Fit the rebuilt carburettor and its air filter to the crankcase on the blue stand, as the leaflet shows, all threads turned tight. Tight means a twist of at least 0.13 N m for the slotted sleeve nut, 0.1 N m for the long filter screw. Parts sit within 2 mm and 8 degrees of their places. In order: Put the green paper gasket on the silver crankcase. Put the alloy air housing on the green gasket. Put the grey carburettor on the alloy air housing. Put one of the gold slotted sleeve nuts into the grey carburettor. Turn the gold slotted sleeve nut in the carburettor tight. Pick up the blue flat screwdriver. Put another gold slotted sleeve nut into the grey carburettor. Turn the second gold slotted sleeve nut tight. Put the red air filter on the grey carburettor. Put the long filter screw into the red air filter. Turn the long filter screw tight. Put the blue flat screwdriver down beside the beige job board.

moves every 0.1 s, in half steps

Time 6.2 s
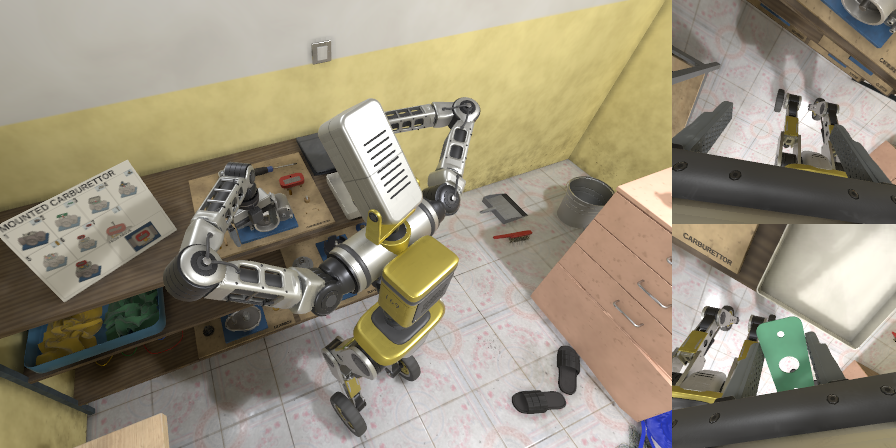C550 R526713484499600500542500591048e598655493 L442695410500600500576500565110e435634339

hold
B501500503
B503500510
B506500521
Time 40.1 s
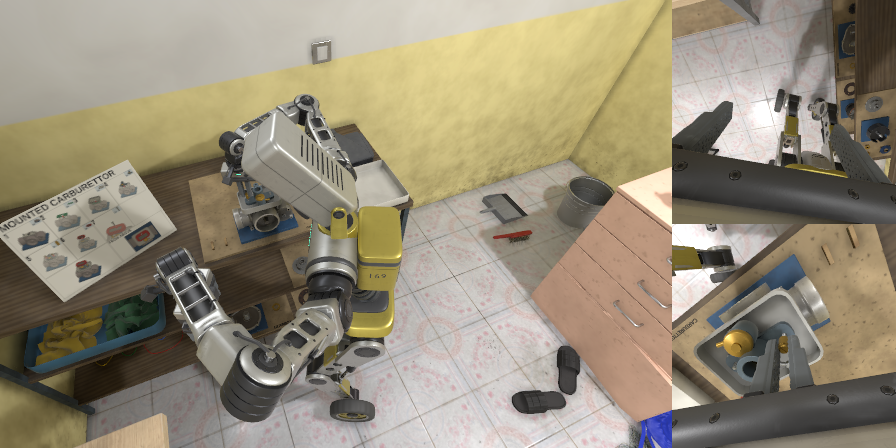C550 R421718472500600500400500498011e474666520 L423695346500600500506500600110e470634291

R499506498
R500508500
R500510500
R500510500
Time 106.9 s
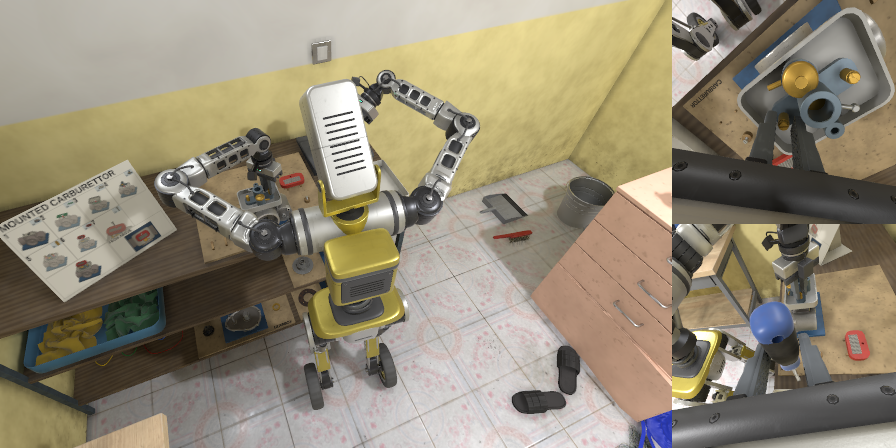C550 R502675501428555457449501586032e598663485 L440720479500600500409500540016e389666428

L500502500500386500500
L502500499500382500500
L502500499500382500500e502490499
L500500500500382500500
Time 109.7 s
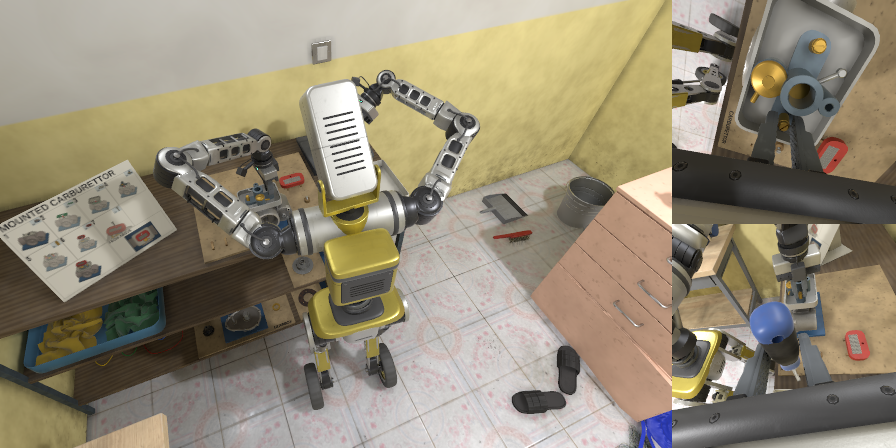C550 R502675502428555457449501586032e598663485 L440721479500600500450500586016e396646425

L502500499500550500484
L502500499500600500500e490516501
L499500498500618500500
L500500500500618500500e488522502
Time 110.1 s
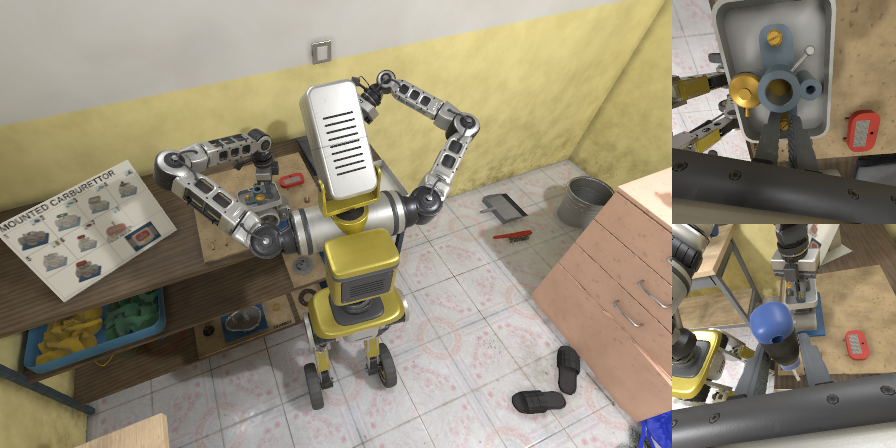C550 R502675502428555457449501586032e598663485 L440721479500600500495500600011e395649425

L500500500500618500500
L500500500500620500500e491518502
L500500500500620500500
L500500500500618500500e493514501
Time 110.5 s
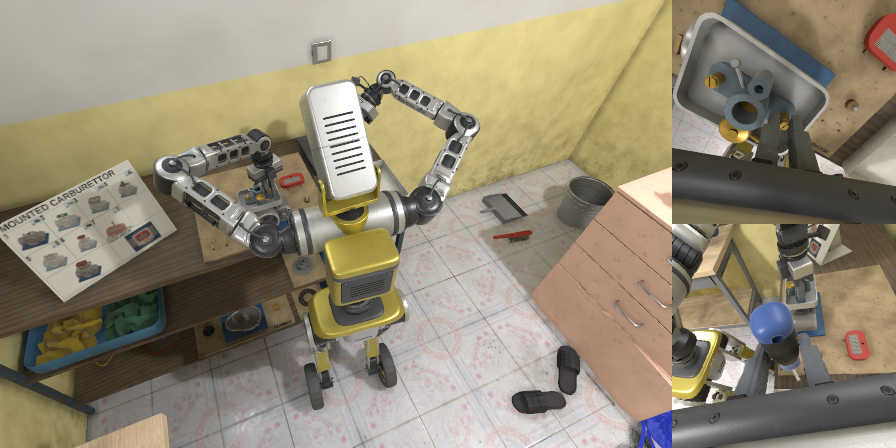C550 R502675501428555457449501586032e598663485 L440721479500600500582500557011e392653426

L500500500500618500500
L500500500500618500500e494516502
L500500500500618500500
L500500500500620500500e496512501
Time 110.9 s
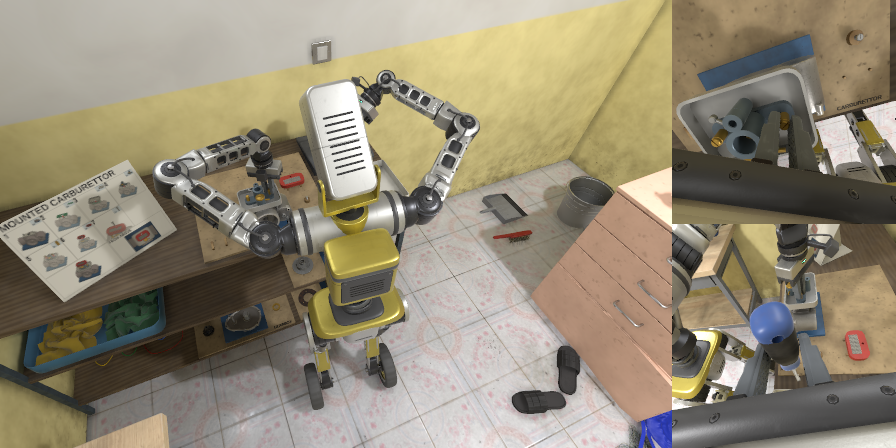C550 R502675501428555457449501586032e598663485 L440721479500600500596500473011e391657426

L501500502502620499500
L501500502502618499500e496512501
L503500500500618500500
L502500499501620502500
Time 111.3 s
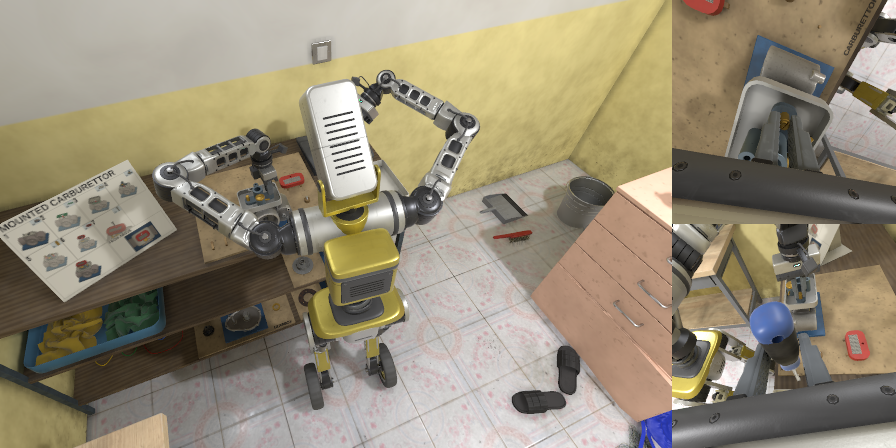C550 R502675501428555457449501586032e598663485 L440721479500600500539500408011e390659427

L502500499500620500500e497508500
L502500499500618500500
L502500499500618500500
L502500499500620500500e497512503
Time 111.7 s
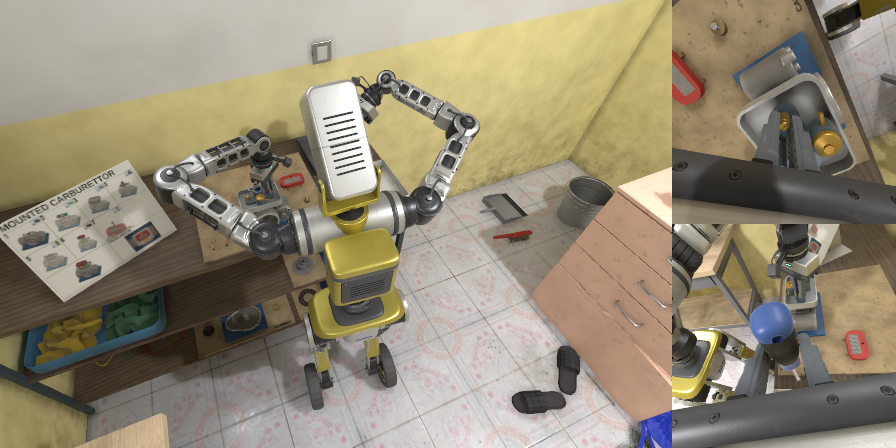C550 R502675502428555457449501586032e598663485 L440721479500600500453500412011e389662427

L500500500500620500500
L500498500500618500500e498508501
L500498500500618500500
L500498500500618500500
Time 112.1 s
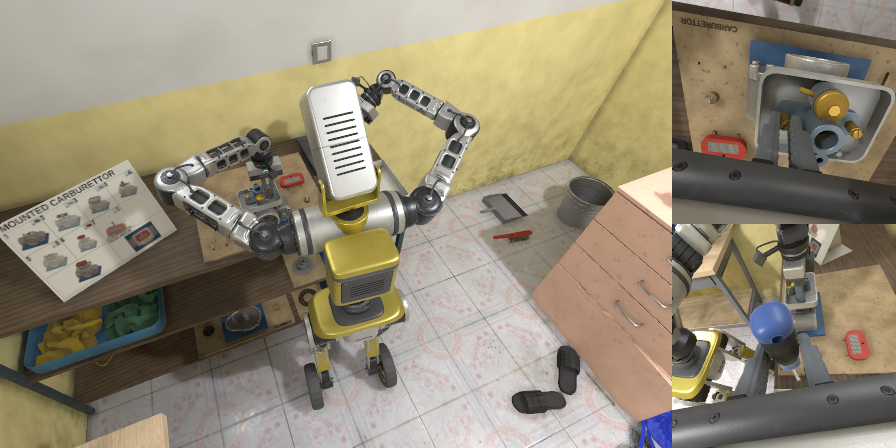C550 R502675502428555457449501586032e598663485 L440721479500600500404500471011e389665427

L500498500500618500500e498506501
L500498500500610500500
L500498500500570500500
L500498500500526500500
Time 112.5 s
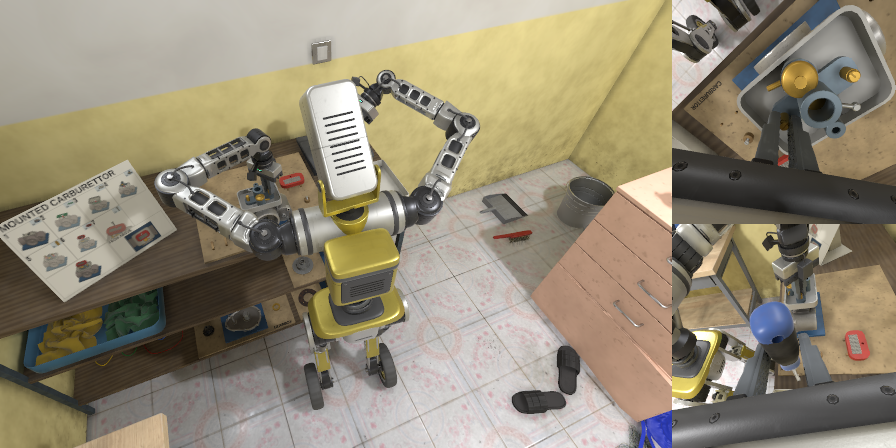C550 R502675502428555457449501586032e598663485 L440721479500600500415500553011e389666428

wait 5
L500496500
hold
hold
L500496500500450500510
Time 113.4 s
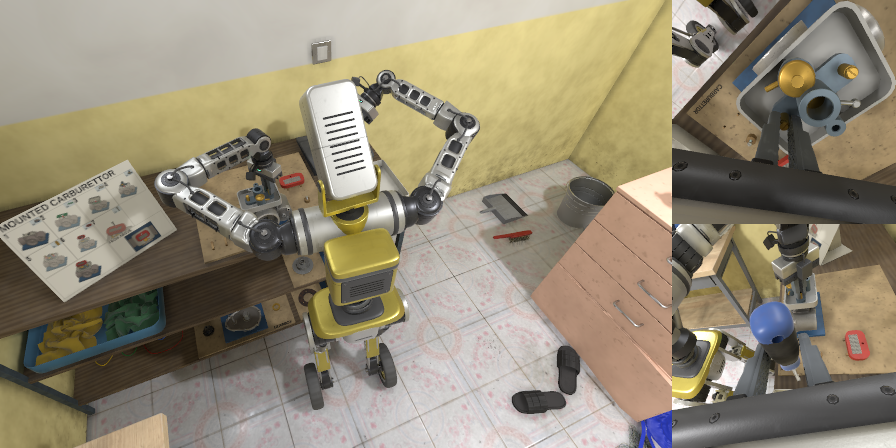C550 R502675502428555457449501586032e598663485 L440721479500600500416500554011e389666428

L500496500500400500505e502486496
L500496500500382500500
L500500497500382500500
L500502497500382500500e502486496
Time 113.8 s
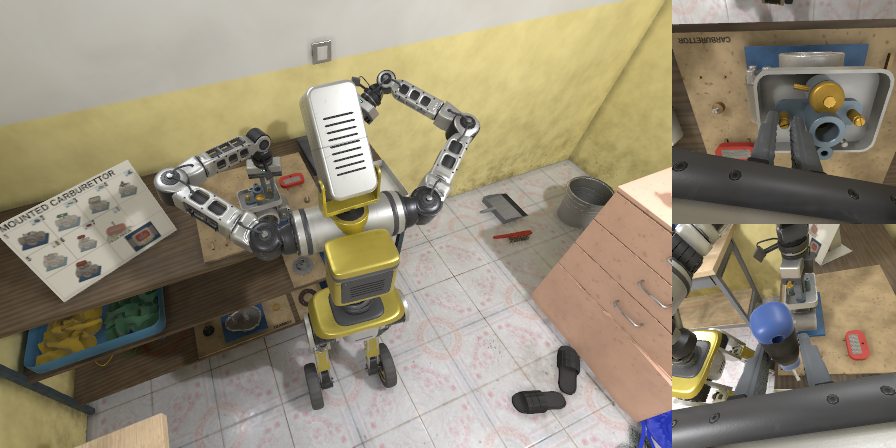C550 R502675502428555457449501586032e598663485 L440720479500600500403500477016e389664427

L500502500500382500500
L500500500500382500500
L500500500500380500500e502490499
L500500500500380500500
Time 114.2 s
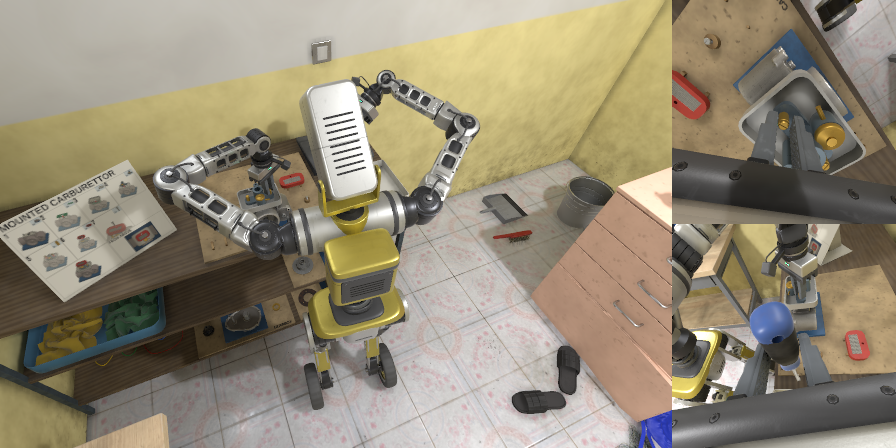C550 R502675502428555457449501586032e598663485 L440720479500600501457501410016e390662427

L500500500499382498500e504486499
L500500500499382498500
L500500500500382500500
L502500499500382500500e506484498
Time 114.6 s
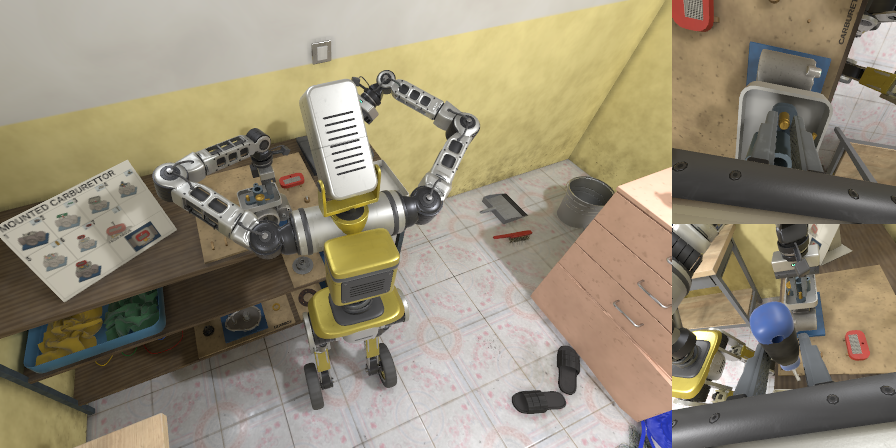C550 R502675501428555457449501586032e598663485 L440720479500600500543500410016e390659426

L500500500500380500500
L500498500500380500500
L500500500499382498500e505484496
L500500500499382498500
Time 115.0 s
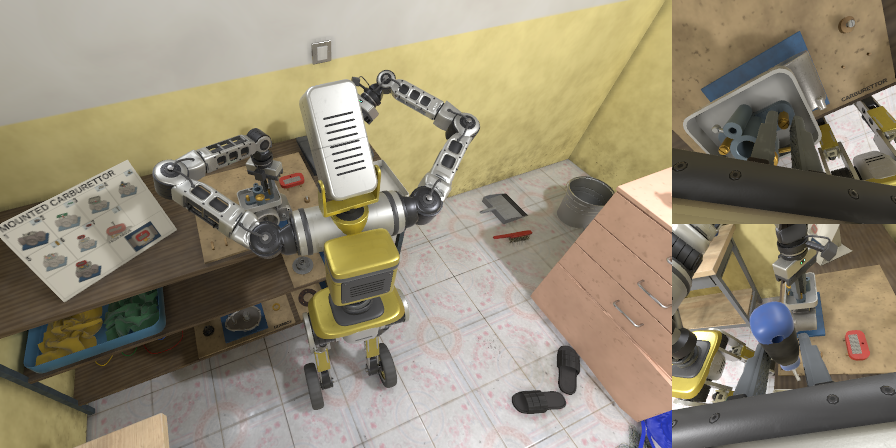C550 R502675502428555457449501586032e598663485 L440720479500600500594500467016e391656426

L500500500500382500500
L500500500500382500500e506482498
L500500500500380500500
L500500500500380500500
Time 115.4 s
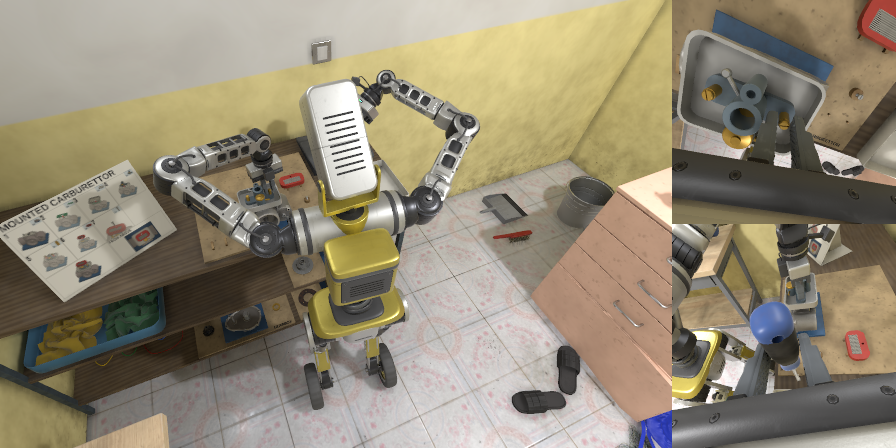C550 R502675501428555457449501586032e598663485 L440720479500600500579500562016e393652426

L500500500500382500500e507482496
L500500500500382500500
L500498500500382500500e510478497
L500500500502382499500
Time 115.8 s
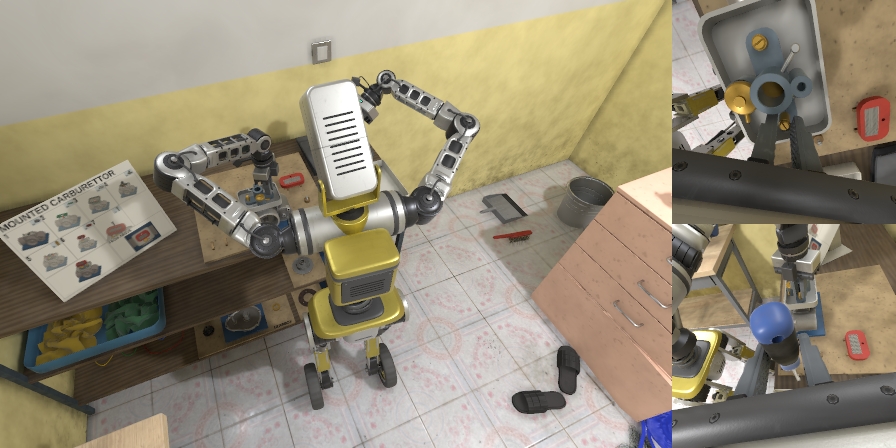C550 R502675501428555457449501586032e598663485 L440720479500600500501500600016e395648425

L500500500502388499500e512478495
L500500500500430500500
hold
L500500500500496500500
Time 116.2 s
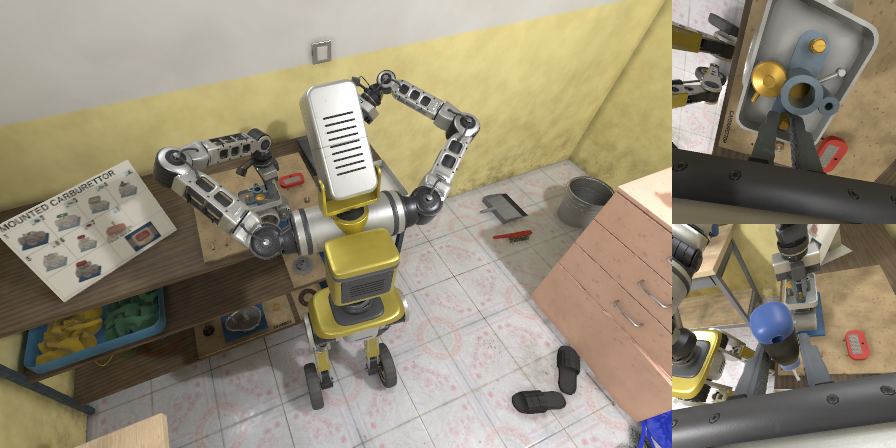C550 R502675502428555457449501586032e598663485 L440720479500600500450500587016e396645425

hold
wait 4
L500502500
hold
hold
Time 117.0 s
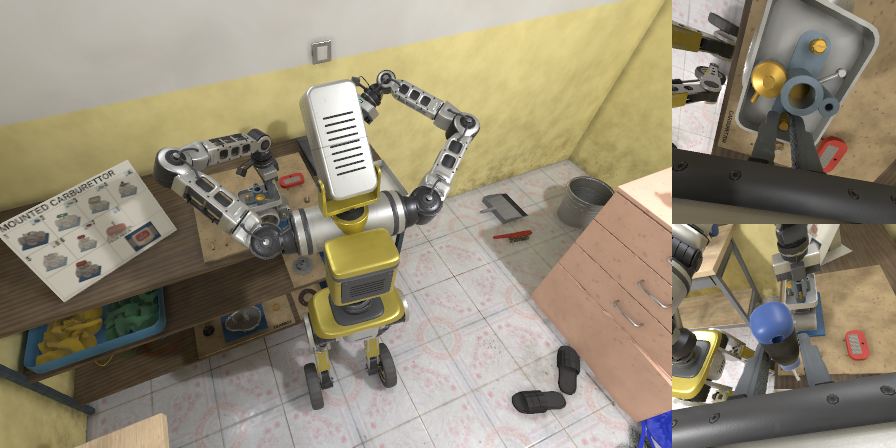C550 R502675501428555457449501586032e598663485 L440721479500600501450500587016e396645425

hold
L502500499500550500484
L502500499500600500500
L500500500500618500500e488520502
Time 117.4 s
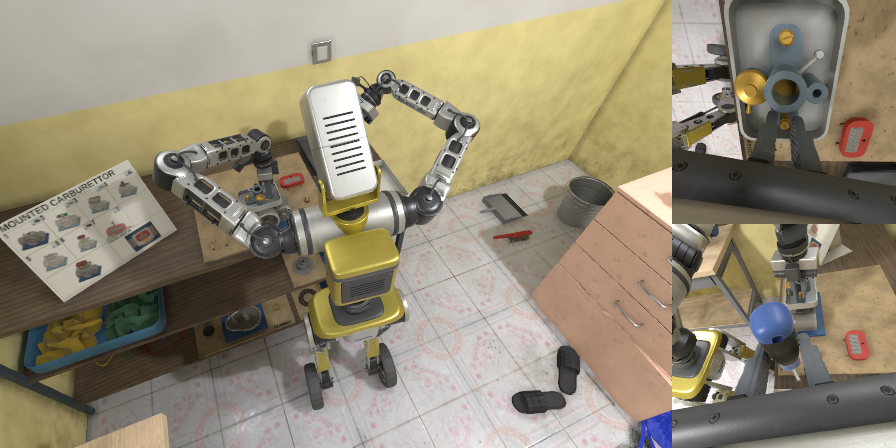C550 R502675501428555457449501586032e598663485 L440721479500600500495500600016e395648425

L498500501500618500500
L499500498500618500500
L500500500500618500500e494516502
L500500500500618500500
